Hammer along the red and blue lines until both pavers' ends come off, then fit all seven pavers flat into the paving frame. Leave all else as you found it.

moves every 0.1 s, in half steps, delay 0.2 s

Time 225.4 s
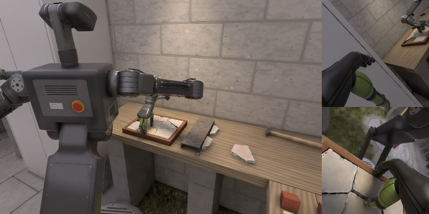C524 R477636491500600499450499413063t514508625i523586626m506587625r490543556l478542551e537572463 L310578513541588523423547457096t515512623i521394624m504394625r487393622l472396602e292596443

Ri500498500m500498500r500497504l500499503
Rt501502500i500498500r500499505l501499506
Rt500502500
R502488500
R502470500r500500502
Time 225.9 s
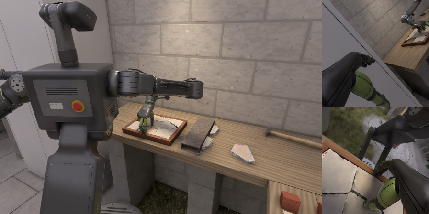C524 R477636491500600499450500413072t515503624i524590626m506590625r490539562l478539556e537572463 L310578513541588523423547457096t515512623i521394624m504394625r487393622l472396602e292596443

R502446500500502500500r500500501
R504426500500504500500
R512424502502512500500t500488500i500512500m500512500
R526436503506526500500t500484499i500514500m500517500
R540458505510540500500t500486498
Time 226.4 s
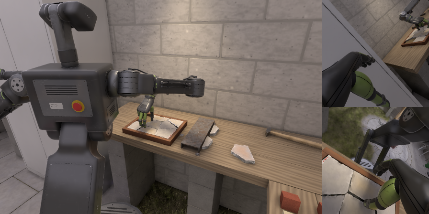C524 R478626491500600500449500414070t515504624i523589626m506590625r490540566l479539559e538568462 L310578513541588523423547457096t515512623i521394624m504394625r487393622l472396602e292596443

R548480506512550502500i500506498
R552494506512554502500i500503499
R554498508514556501500
R554498510514558501500
R554500510514558499500
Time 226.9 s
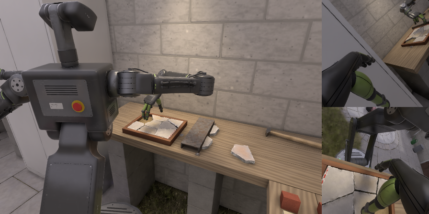C524 R488616493501600508421506439096t515488623i524605624m506607625r490540566l479539559e545560446 L310578513541588523423547457096t515512623i521394624m504394625r487393622l472396602e292596443

R554500508514558499500
R552500508516558501500
R552500510516556501500
R554500510514558501500
R554498508514558501500e488478440
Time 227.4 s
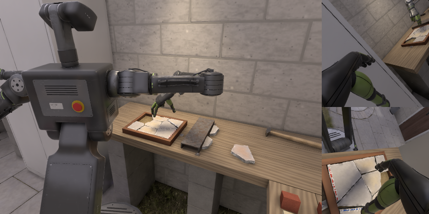C524 R503616497507598519401509491096t515488623i524606624m506607625r490540566l479539559e546552424 L310578513541588523423547457096t515512623i521394624m504394625r487393622l472396602e292596443

R554498504514558501500e486482440
R554498502514558503500
R554500500514556505500
R556502496512556506500
R558500492512558506500
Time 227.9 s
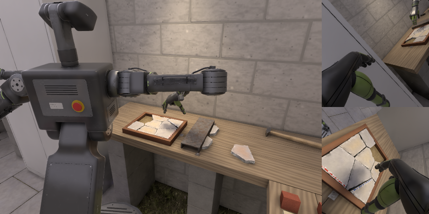C524 R518615499517595525411504545096t515488623i524606624m506607625r490540566l479539559e543546408 L310578513541588523423547457096t515512623i521394624m504394625r487393622l472396602e292595443

R558498492512558508500
R558498490512558508500
R556498490512554508500
R548498492512548506500e487486480
R544498492510544506500e489524468
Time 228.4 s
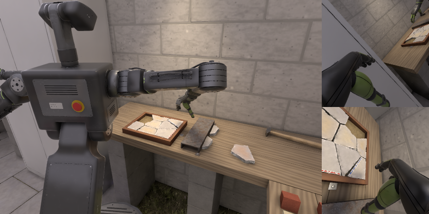C524 R534616497524594524447492584096t515488623i524606624m506607625r490540566l479539559e539538398 L310578513541588523423547457096t515512623i521394624m504394625r487393622l472396602e292596443

R548498488510548508500e486550456
R557498482512556508500e480572447
R563500474512558508500e474578447 Le500500500
R563498470512558510500
R561500464510558510500
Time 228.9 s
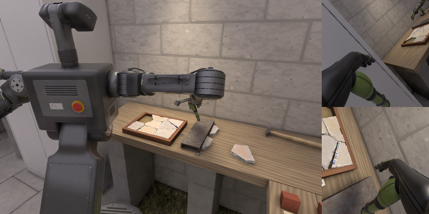C524 R548616493528593522490480598096t515488623i524606624m506607625r490540566l479539559e535546389 L310578513541588523423547457096t515512623i521394624m504394625r487393622l472396602e292596443

R563500460510560510500
R562498454508558510500
R564498450508558510500e475546479
R566498442506558512500e480540487
R568498434505558514500
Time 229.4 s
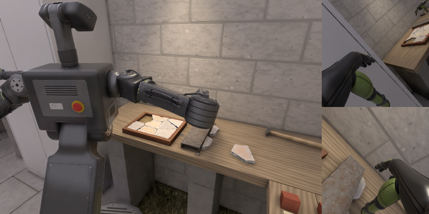C524 R565616482529594516544472585096t515488623i524606624m506607625r490540566l479539559e527562380 L310578513541588523423547457096t515512623i521394624m504394625r487393622l472396602e292596443

R565498424503554516500
R563498418501552518500
R561498412499548522500e492494490
R557498410497544522500e494492492
R555506412497540522500e498492496
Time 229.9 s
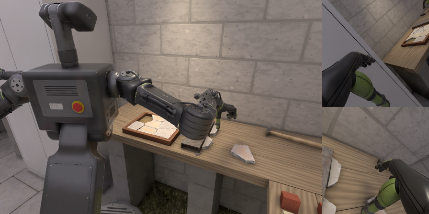C524 R582616462521598506584479550096t515488623i524606624m506607625r490540566l479539559e523567376 L310578513541588523423547457096t515512623i521394624m504394625r487393622l472396602e291596443

R549516418497538520500e502492500
R538540439497528516500e504506506
R523562465498518510500e504514508
R511564486
R504548496498502500500
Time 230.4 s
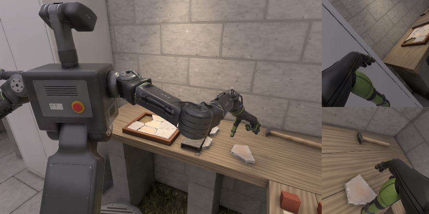C524 R595620440502600500598498517096t515488623i524606624m506607625r490540566l479539559e522566375 L310578512541588523423547457096t515512623i521394624m504394625r487393622l472396602e291596443

R498526502
hold
hold
R500498502
hold
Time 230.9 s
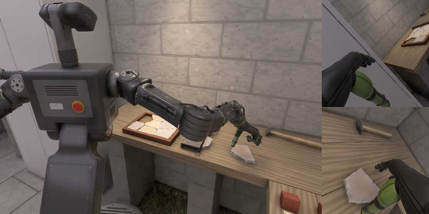C524 R597631438500600500599500514096t515488623i524606624m506607625r490540566l479539559e523568376 L311578513541588523423547457096t515512623i521394624m504394625r487393622l472396602e291596443

hold
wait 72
R498512504500502500500
R498524508
R500530508
R498532506500502500500
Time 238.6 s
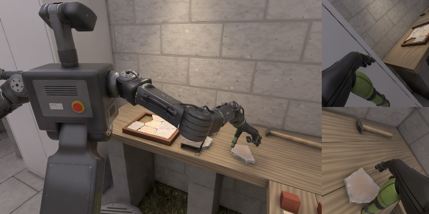C524 R596633438500600500599500513096t515488623i524606624m506607625r490540566l479539559e523569377 L310578512541588523423547457096t515512623i521394624m504394625r487393622l472396602e291596443

R498530504
R500526504
R500524502
R500520502t500510502i500493501m500495500
R500512502i500492501
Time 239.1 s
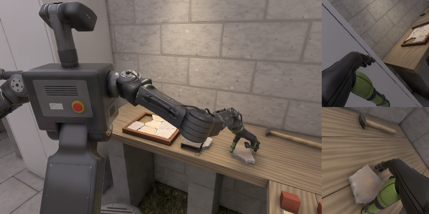C524 R596641439500600500599500512096t515488623i524606624m506607625r490540566l479539559e524571379 L310578512541588523423547457096t515512623i521394624m504394625r487393622l472396602e291596443

Rt500509501i500493501m500495500
Rt500501500i500495500m500495500
Rt500499500i500495500m500495500
Rm500495500
Ri500501500m500495500
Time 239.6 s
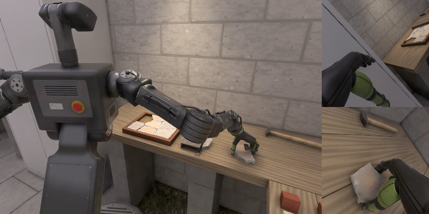C524 R596644439500600500599500512087t515496624i523596625m506600625r490540566l479539559e525572379 L310578512541588523423547457096t515512623i521394624m504394625r487393622l472396602e292596443

R498498502m500495500
Rm500495500
Rm500495500
Rm500495500
Rm500495500
Rt500508502i500496501m500497500
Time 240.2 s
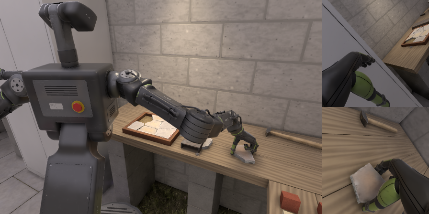C524 R596643439500600500599500512084t515495624i524597625m506591625r490540566l479539559e525572379 L310578512541588523423547457096t515512623i521394624m504394625r487393622l472396602e292596443

Rt501525502i499488501m500490499r500501498l500501498
Rt502540499i499480501m500482497r500500497l500500497
Rt502543497i499479500m500479496l501500497
R500496504r500500497l501500497
R502480504i499479500m500479496r500500497e496500496
R502458502t502539496l500500498
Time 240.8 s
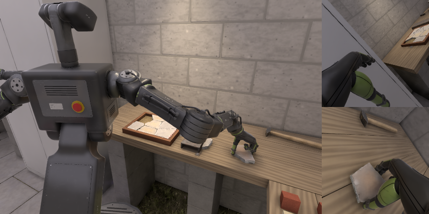C524 R596643439500600500599500512077t515500625i523594626m506589625r490540563l479539557e524572379 L310578512541588523423547457096t515512623i521394624m504394625r487393622l472396602e292596443

R500430502r500500497l500500498
R496412504500498500500
R484410513500492500500r500501497l500501498e493476486
R471422523500482500500
R451450538500468500500
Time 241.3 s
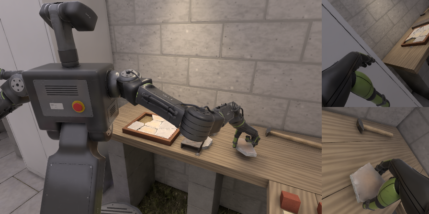C524 R596631439500600500599500512076t515500625i523594626m506589625r490540559l479539554e524568377 L311578512541588523423547457096t515512623i521394624m504394625r487393622l472396602e292596443

R434476550500456500500r499501499l500501499
R420492561500450500500
R414496565500446500500e494494494
R412498567500442502500r500501499l500501499e498498498
R412498567500442502500
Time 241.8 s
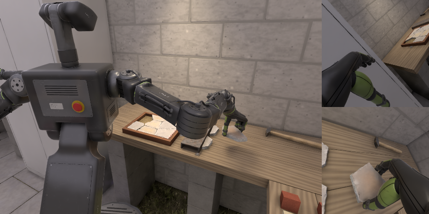C524 R582620449500600500590500543076t515500625i523594626m506589625r490541557l479541552e521564373 L311578512541588523423547457096t515512623i521394624m504394625r487393622l472396602e292596443

R412496567500442500500
R412496567500442502500
R412498567500442502500e525490523
R412498567500444502500e529496529
R412496567502444502500e533494537
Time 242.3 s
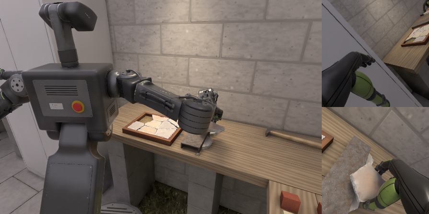C524 R558620467501600499555500583076t515500625i524594626m506589625r490542556l478542551e523560374 L311578512541588523423547457096t515512623i521394624m504394625r487393622l472396602e292596443

R412496565500442502500e540490547
R412498565500442500500e544490558
R412498565500444500500e544494564
R412496565500444502500e545496576
R414496565500442502500e545490590
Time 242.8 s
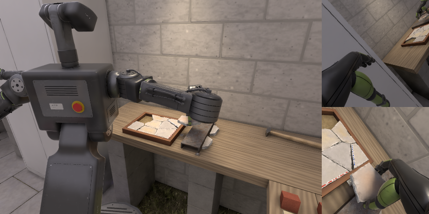C524 R534620484501600500504500600076t515500625i524594626m506589625r490542556l478542551e533558386 L311578513541588523423547457096t515512623i521394624m504394625r487393622l472396602e291596443

R412500565500442502500e544488596
R414496565502444502500e536488607
R412496565500444502500e528488617
R412496565500444500500
R414496565500444500500
